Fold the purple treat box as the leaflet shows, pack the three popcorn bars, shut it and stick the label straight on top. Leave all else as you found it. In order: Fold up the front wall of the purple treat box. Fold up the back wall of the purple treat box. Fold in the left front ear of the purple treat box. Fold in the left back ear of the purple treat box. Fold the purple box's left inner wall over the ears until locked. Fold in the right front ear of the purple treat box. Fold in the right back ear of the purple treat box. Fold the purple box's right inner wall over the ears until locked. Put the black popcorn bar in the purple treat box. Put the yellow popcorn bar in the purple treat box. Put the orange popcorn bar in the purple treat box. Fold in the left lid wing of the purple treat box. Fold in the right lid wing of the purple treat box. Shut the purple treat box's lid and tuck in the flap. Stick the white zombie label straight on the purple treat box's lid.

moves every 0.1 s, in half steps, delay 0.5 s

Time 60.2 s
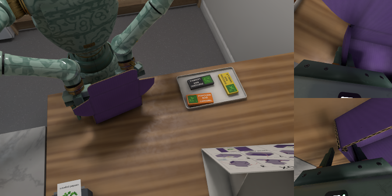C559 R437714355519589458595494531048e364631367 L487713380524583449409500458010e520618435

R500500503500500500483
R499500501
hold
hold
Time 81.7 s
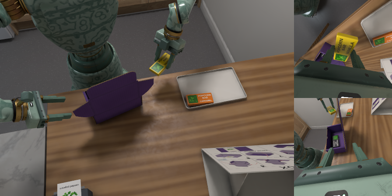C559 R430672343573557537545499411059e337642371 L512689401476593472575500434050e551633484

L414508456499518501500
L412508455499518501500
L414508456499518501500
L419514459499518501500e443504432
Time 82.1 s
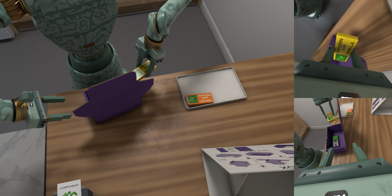C559 R430672343573558537545499411059e337642371 L492690392472593477564500423050e546630466

L445536473499512501500
L475558486
L493570496
L499568499
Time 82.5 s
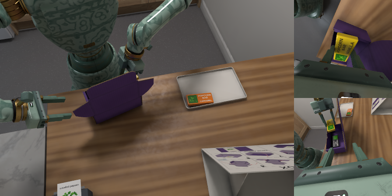C559 R430672343573558537545499411059e337642371 L473692383468593481552501415050e537631448

L500554500500500500500
L501534501500500500509
L501516501
hold
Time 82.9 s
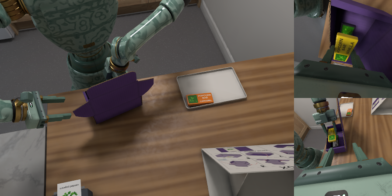C559 R430672343573557537545499411059e337642371 L461700376467593484544501410050e528634437

hold
hold
hold
L499462501
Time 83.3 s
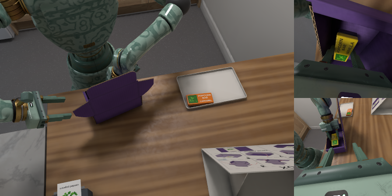C559 R430672343573557537545499411059e337642371 L461712376466593484544501410057e527641436

L500426500
L506412503500502500500
L517418511501504499500
L552440527501506493500
L585462542503510489503
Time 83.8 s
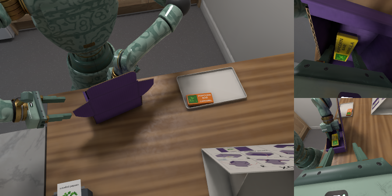C559 R430672343573557537545499411059e337642371 L461712376466593484544501410059e527642436

L601476546504512487500
L602484542504512487500
L600494527504512487500
L600506512504512487500
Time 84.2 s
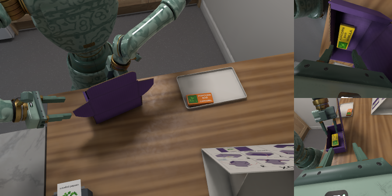C559 R430672343573557537545499411059e337642371 L464694377467593485543500410059e529632439

L598514498503510489500
L595520490504510490500e504500507
L593522486504510490500e499496499
L592520484503510489500e499502496
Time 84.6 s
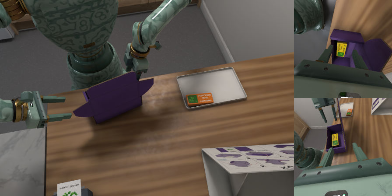C559 R430672343573557537545499411059e337642371 L486689387474596489535499406062e538627451

L592520484501510487500
L592520484503508489503
L592520484503508489500
L590522486503510489500
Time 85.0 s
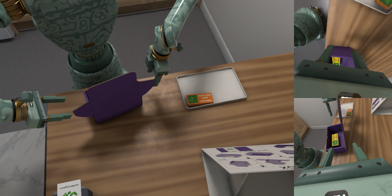C559 R430672343573557537545499411059e337642371 L504692386480598493528499404062e541627457

L592520484500510489500
L592520484500508489500
L588520486503508489500
L581518487503508489500
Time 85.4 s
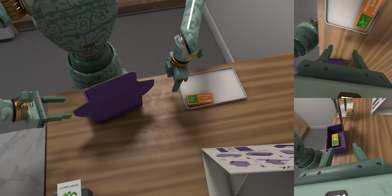C559 R430672343573557537545499411059e337643371 L524696383487599497521500402063e541628456

L552512490501506493500
L524506496
hold
hold
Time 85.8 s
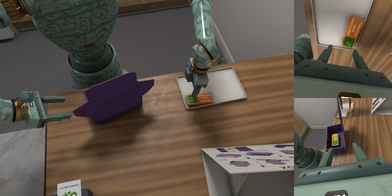C559 R430672343573558537545499411059e337643371 L547701380495600500514500401065e539632451

L500498500499500499500
L500498500
hold
L497504500
